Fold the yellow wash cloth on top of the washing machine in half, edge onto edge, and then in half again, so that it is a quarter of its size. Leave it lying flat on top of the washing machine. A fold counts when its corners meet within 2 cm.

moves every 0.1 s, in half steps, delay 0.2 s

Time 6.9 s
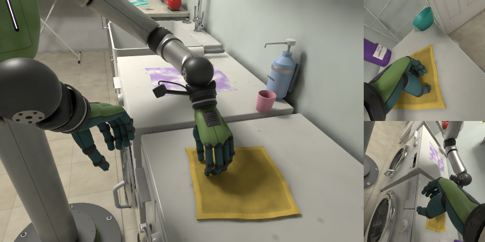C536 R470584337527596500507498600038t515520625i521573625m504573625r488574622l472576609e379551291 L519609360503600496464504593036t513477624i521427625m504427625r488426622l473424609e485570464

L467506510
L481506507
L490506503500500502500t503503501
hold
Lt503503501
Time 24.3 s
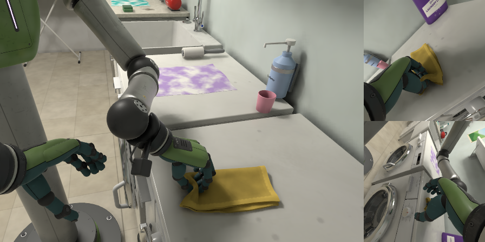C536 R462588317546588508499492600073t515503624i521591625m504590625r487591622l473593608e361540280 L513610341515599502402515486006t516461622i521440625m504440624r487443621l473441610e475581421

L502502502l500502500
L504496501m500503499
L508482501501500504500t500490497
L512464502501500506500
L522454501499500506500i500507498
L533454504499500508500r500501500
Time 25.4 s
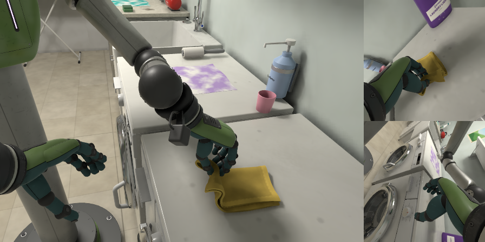C536 R462588317546588508499492600073t515503624i521591625m504590625r487591622l473593608e361540280 L524596342504600501401504485005t516461623i520441625m504442625r488445621l473444610e481574419

hold
hold
L502500500
L510500501499500504500
L523502503499500508500
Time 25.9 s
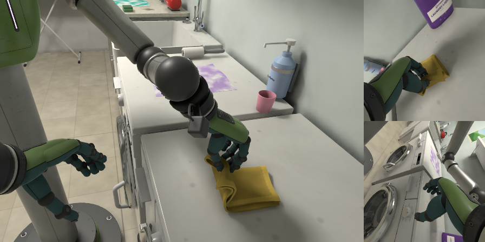C536 R462588317546588508499492600073t515503624i521591625m504590625r487591622l473593608e361540280 L528594342501600501401501485005t516461623i521441625m504442625r488446621l473445610e483572419

L541508505498500512500
L553512507496500517500
L556520509496500517500
L551526508498500512500
L541530505499500510500e511484495
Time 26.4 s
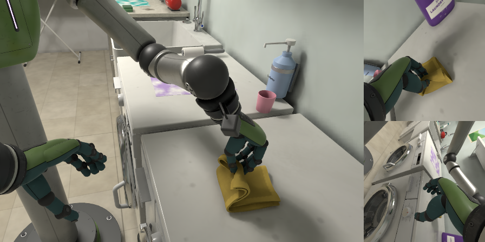C536 R462588317546588508499492600073t515503624i521591625m504590625r487591622l473593608e361540280 L537596344490599499402490486005t516462623i521441625m504442625r488446621l473445610e485569418

L531528502499500506500
L520520501498500502500t500488496
L510514501
L504508501500500500500t500492498i500505499m500502499r500498501l500498500
Lt499500500i500501500m500498500r500495501l500494500
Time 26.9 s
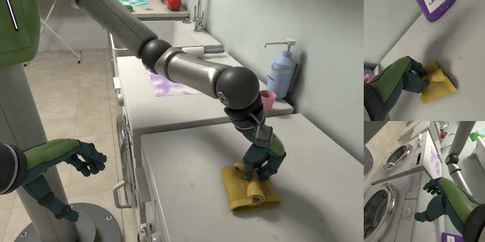C536 R462588317546588508499492600073t515503624i521591625m504590625r487591622l473593608e361540280 L546603344483599498403483486005t516462623i521441625m504442625r488446621l473445610e487566416

Lt499506501i500498500m500496500r500492500
Lt499507501i500498500l500494500
Li500498500l500496500
L500498500t499504500i500498500m500498500r500497500l500496500
L500496500t500502500
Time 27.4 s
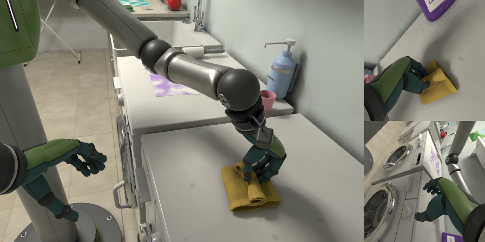C536 R462588317546588508499492600073t515503624i521591625m504590625r487591622l473593608e361540280 L546604345483599498402483486014t515467624i521439625m504438625r488439621l473438610e486566416

L502492500t500502500i500498500m500498500r500498500l500497500
L504488501t500503500i500497500m500497500r500497500l500496500
L504482501t500502500l500497500
L504478501t500505500i500494500m500494500r500494500l500495500
L504476499501500496500t500502500i500498500m500498500r500498500l500498500
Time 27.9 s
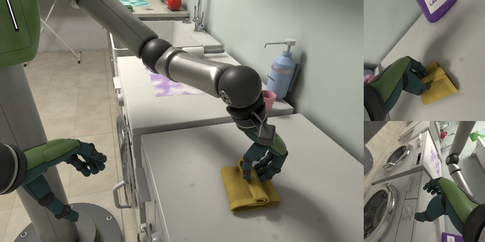C536 R462588317546588508499492600073t515503624i521591625m504590625r487591622l473593608e361540280 L546602345483599498402483486021t515471624i521435625m504435625r487435621l472432610e487565416

L502474500503500490500t500507500i500493500m500493500r500493500l500494500
L498472500502500486500t500502500i500498500m500498500r500498500l500498500
L496472501502500482500t500507500i500494500m500494500r500494500l500493500
L496472499502500482500t500502500i500499500m500499500r500499500l500498500
L496478499502500486500t500507500i500494500m500494500r500494500l500494500
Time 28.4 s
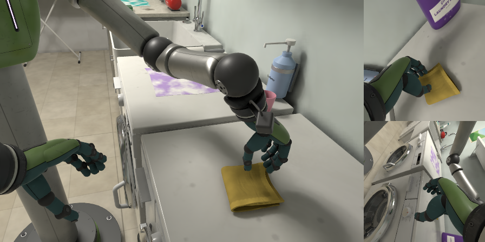C536 R462588317546588508499492600073t515503624i521591625m504590625r487591622l473593608e361540280 L547595345491600499401491486033t515477624i521429625m504429625r487428622l472427610e488564416

L498486498503500490500
L498494500
hold
hold
hold
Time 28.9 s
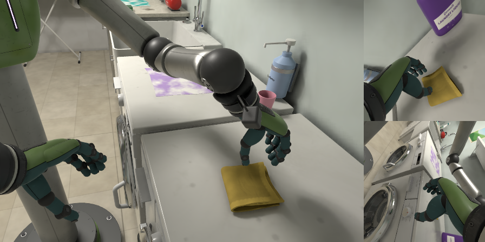C536 R462588317546588508499492600073t515503624i521591625m504590625r487591622l473593608e361541280 L547590345501600501401501486047t515484624i521423625m504423625r487422622l472420610e488565418

L502510512500500498500
L501520526
L501536540500500498500
L501546542499500496500
L502554532
L500554516
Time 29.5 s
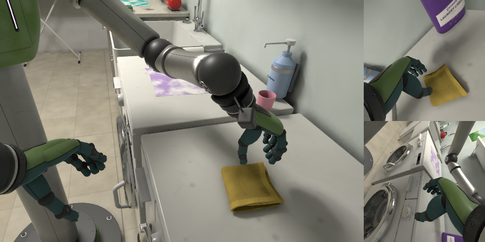C536 R462588317546588508499492600073t515503624i521591625m504590625r487591622l473593608e361541280 L547595350503600500401503486047t515484624i521422625m504422625r487422621l472420610e488568423

L501544506e495510511
L500532502
L500518500
L498512498
hold
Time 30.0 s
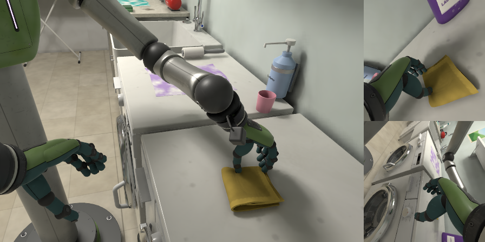C536 R462588317546588508499492600073t515503624i521591625m504590625r487591622l473593608e361541280 L547607354504600500401504485047t515484624i521423625m504423625r487422621l472420610e486572429

Lt501500500
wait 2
L500494500m499499500
L500478500t501501500i499499500r500499500l500499500
L496458502t501501500m499499500
L493442507t501503500i500497500m500497500r500497500l500497500
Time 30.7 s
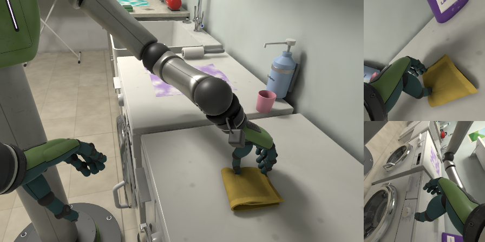C536 R462588317546588508499492600073t515503624i521591625m504590625r487591622l473593608e361540280 L547607354504600500401504485046t515484624i521422625m504422625r487422621l472420610e485572429

L486438520t500503500
L480442531m501498500
L473448542t499505500i500496500m501496500r500496500l500496499
L470456546t500502500i500498500m500498500r500498500l500498500e508494545
L468458550t500507500i500493500m500493500r500493500l501496500
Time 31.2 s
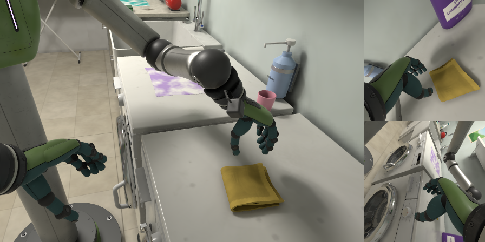C536 R462588317546588508499492600073t515503624i521591625m504590625r487591622l473593608e361541280 L544593358504600500401504485052t515487624i521420625m504419625r487419621l472417610e488570432

L468456550t500502500i500498500m500498500r500498500l500498500
L468458548t500507500i500493500m500493500r500493500l500494499
L468458548t500502500i500498500m500498500r500498500l500497499
L468458546t500507500i500493500m500493500r500493500l500495499
L471462542t500502500i500498500m500498500r500498500e507486535
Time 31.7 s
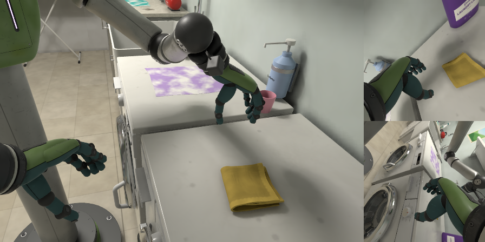C536 R462588317546588508499492600073t515503624i521591625m504590625r487591622l473593608e361541280 L536581371505600500401505485064t515493624i521414625m504413625r487413622l472412609e489569444

L480472531t500507500i500493500m500494500r500493500l500495498e515472536
L487482522l500496498e521462536
L493490511m500496500e515472522
Li500499500
Ll500499500
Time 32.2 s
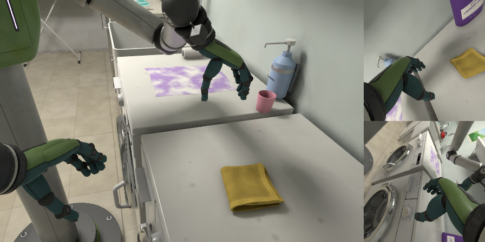C536 R462588317546588508499492600073t515503624i521591625m504590625r487591622l473593608e361541280 L529572381505600500401505485081t515501624i521405626m504406625r487404622l472405607e492564454

hold
hold
hold
hold
hold
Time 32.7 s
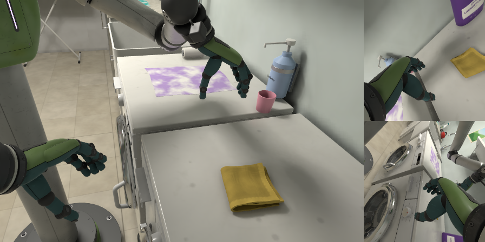C536 R462588317546588508499492600073t515503624i521591625m504590625r487591622l473593608e361541280 L529572381504600500401504485084t515503624i521404626m504404625r487403622l472403606e493562455

hold
hold
hold
hold
hold
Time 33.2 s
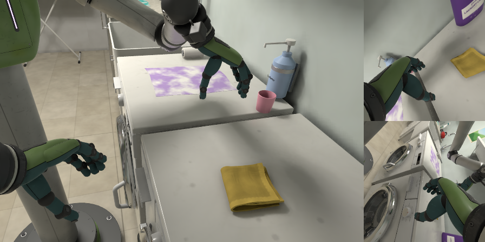C536 R462588317546588508499492600073t515503624i521591625m504590625r487591622l473593608e361540280 L529572381504600500401504485084t515503624i521404626m504404625r487403622l472403606e493562455

hold
hold
hold
hold
hold
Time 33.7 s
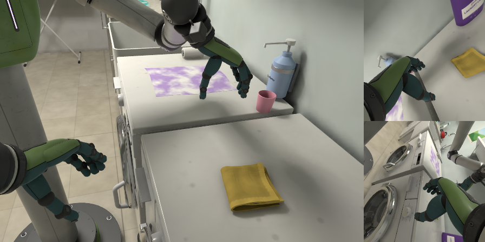C536 R462588317546588508499492600073t515503624i521591625m504590625r487591622l473593608e361540280 L529572381504600500401504485084t515503624i521404626m504404625r487403622l472403606e493562455

done
